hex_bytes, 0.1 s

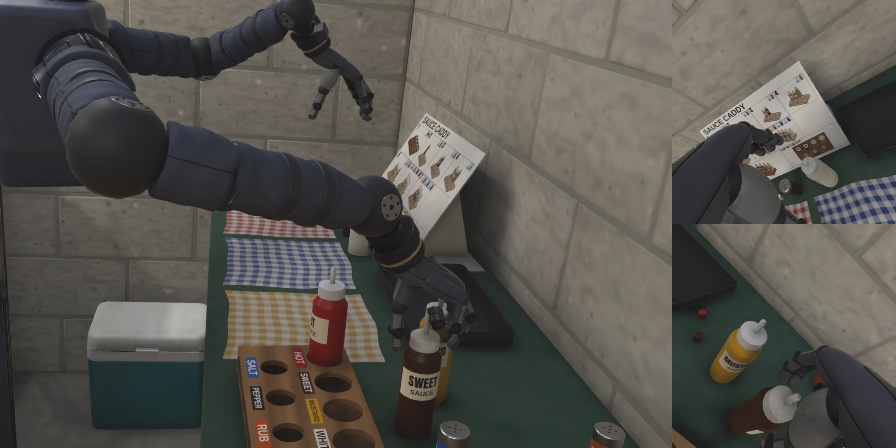R 160 460 891, 0 100 0, 94 0 33, 61, tips 15 9 124, 24 85 125, 6 85 126, -10 40 66, -22 40 59. L 34 287 1511, 0 100 0, -94 0 -34, 96, tips 15 12 123, 21 -106 124, 4 -106 125, -13 -107 122, -28 -104 102. Base. Camera 605, 3 33 94, 100 -9 0

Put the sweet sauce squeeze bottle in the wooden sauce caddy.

80080080080080080076D8008008008007F38008007F3800800800800800800800800800800800800800000800800800800800800800800800800800800800800800800800800
